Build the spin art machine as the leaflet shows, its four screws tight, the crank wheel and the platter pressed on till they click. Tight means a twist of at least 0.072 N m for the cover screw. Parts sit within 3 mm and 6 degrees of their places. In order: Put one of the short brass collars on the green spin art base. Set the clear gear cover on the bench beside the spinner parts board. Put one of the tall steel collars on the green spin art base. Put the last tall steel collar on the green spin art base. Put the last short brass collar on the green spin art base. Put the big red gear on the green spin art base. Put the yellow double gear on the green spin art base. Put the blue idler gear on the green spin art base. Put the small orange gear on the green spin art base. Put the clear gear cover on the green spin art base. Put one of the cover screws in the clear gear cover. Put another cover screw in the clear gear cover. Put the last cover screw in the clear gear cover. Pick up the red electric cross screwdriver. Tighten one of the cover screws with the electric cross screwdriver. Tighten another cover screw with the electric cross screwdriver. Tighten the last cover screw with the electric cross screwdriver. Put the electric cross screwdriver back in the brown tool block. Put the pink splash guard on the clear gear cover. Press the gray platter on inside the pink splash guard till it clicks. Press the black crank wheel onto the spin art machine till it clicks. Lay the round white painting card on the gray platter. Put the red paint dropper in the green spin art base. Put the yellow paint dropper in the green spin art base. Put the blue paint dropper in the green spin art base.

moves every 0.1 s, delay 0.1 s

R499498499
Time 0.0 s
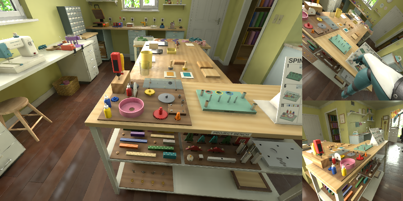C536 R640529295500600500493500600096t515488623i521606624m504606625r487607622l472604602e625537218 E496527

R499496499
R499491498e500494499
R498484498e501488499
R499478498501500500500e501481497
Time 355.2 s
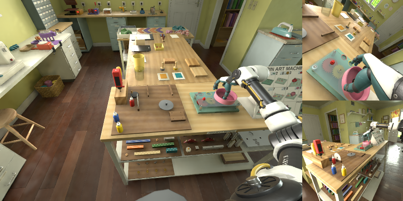C543 R602625396497600503477496597070t515506625i523591626m506591625r490540566l479539559e602585293 E477542

R443501480t500511500i500490500m500488500
R444501482499500500500t500511500i500489500m500488500
R443502486t500509500i500489500m500488500
R443502492499500500500t500508500i500489500m500495500
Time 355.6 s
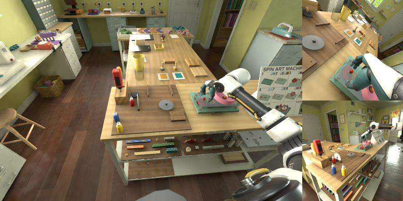C543 R579626389498600502477498597042t515519625i523577626m506575626r490540566l479539559e606586287 E477542

R442501500t500503500i500494500m500495500
R441500507499500499500t500501499m500498499
R442501511t501508498i500495499m500493498r500500498l500500499
R442501512t500502499i500498499m500499499r500500499l501500500
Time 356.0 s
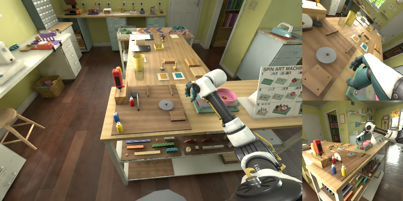C543 R555627390498600501477498597030t515524624i523569626m506569625r490540566l479539559e586607293 E477542

R442501511t500507499i500496499m500497500r500500499l500500499
R445503510500500499500t500497501i500502500m500502501r500500501l500500501
R453509509t500497501
R466515506499500499500
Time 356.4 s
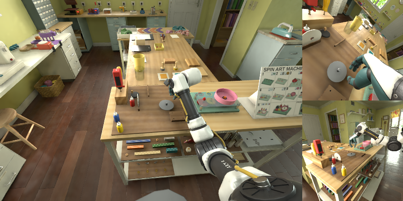C543 R533629395499600500477499597024t515528624i523567625m506567625r490540565l478539559e555616301 E477542

R483519502
R495517500
R501510498
R501501499501500500500
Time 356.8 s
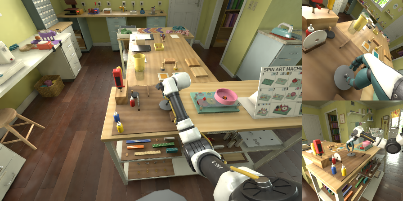C543 R527636397500600499477501597027t515526624i523568625m506568625r490540566l478539560e545618301 E477542

hold
R499498499
hold
hold
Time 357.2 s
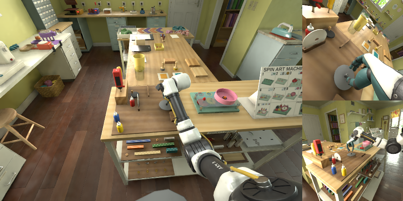C543 R527637397500600500477500597027t515526624i523568625m506568625r490540566l478539560e545619301 E477542

hold
hold
hold
R500498499
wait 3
R501508499
R502518498
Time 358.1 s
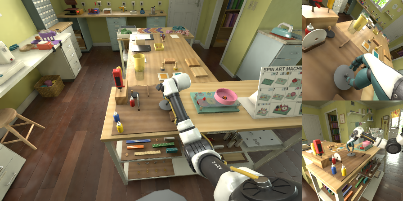C543 R527637397500600500477500597027t515526624i523568625m506568625r490540566l478539560e545619301 E477542

R501521498
R500515498
R499507499
hold
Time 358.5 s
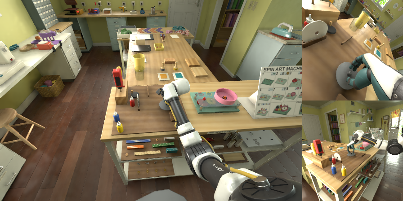C543 R528645397500600500477500597027t515526624i523568625m506568625r490540566l478539560e546620298 E477542

hold
hold
Rt500505500i500497500m500496500
hold
Rt500505500i500496500m500495500
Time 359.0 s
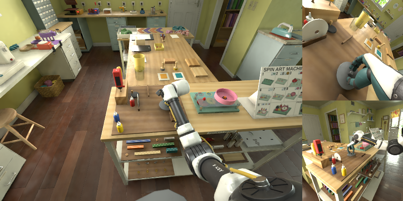C543 R528645397500600500477500597023t515528624i523567625m506566625r490540566l478539560e546621298 E477542

Rt500504500i500496500m500495500
Rt500504500i500496500m500495500
Rt500504500i500496500m500495500
Rt500504500i500496500m500495500
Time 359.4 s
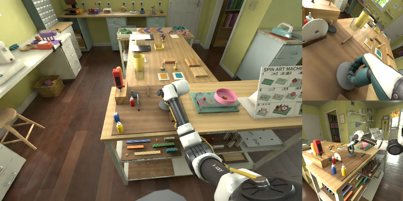C543 R528645397500600500477500597013t515533624i523562625m506560625r490540566l478539560e546620298 E477542

Rt500504500i500496500m500495500
Rt499500500i500496500m500495500
Rt500502499i501500500m500499499
Rt500509497i500498499m500497498r500500499l501500499
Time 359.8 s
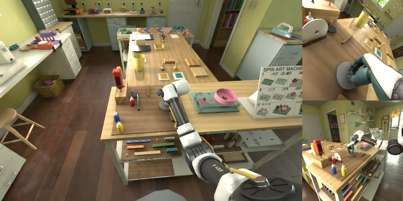C543 R528645397500600500477500597008t515534625i524558625m506555626r490540566l478539560e546620298 E477542

R500499498t501516495i499496498m500495497r500500497l501500497
Rt502517494i498493497m500493496
Ri498492497r500500497l501500497
Rm499492496r500500497l501500497
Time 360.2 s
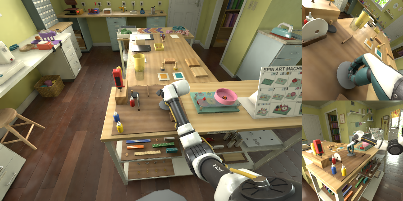C543 R528645397500600500477500597004t515538624i524559625m506556625r490540563l479539557e546621298 E477542

R499498499r500500497
Rr500500497l500500498
Rt501512496m500495498r500500497l500500498
Rt501509497i499494498m501497499l500501498
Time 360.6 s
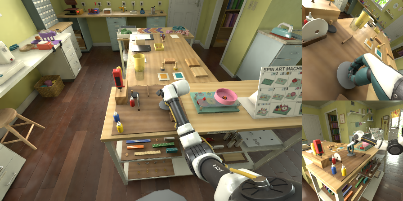C543 R528645397500600500477500597004t515538624i524559625m505554624r490540560l479539554e546621298 E477542

R500497499r500501498
R499493499t501510497m500496498l500501499
R500485499l500501499
R501467499r499501499
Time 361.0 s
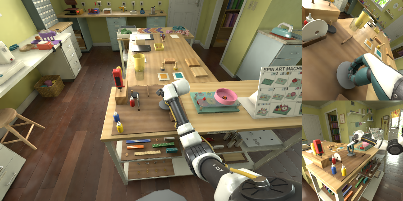C543 R527644397500600500477500597004t516537624i524559625m506555625r491540557l479540552e546620298 E477542

R506454499
R522457500t501511496i498493498r500501499l500501499
R539471500r500502499
R551482501t501513496i498492498m500495498
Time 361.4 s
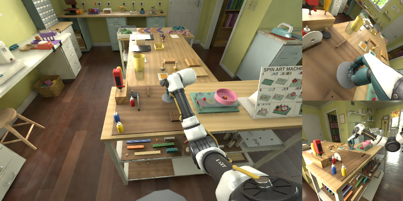C543 R534629397500600500477500597004t516538624i524559625m506555625r490541556l478542551e550617302 E477542

R554489501i499492497
R556490502t501512496
R554490501t501513495i498491496
R553490501
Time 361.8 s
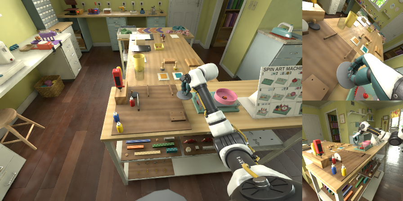C543 R556625398500600500477500597004t516538624i524559625m506555625r490543556l478542551e571609302 E477542

R554491501
R554490502t502514495m500494497
R554490502t502515495
R554490501
